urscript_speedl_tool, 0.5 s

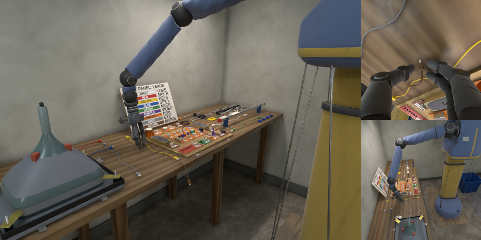R -217 482 1137, 19 97 -18, 3 18 98, 28, tips 0 -26 177, 15 24 178, -15 24 178. Base. Camera 1232, 0 29 96, 100 0 0

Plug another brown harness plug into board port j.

speedl(in_tool([0.001, 0.000, -0.016, 0.00, 0.00, 0.00]), a=5)
rq_move(208)
set_thumb([0.000, 0.000, 0.000])
set_index([0.000, 0.000, 0.000])
set_middle([0.000, 0.000, 0.000])
set_base([0.000, 0.000, 0.000])
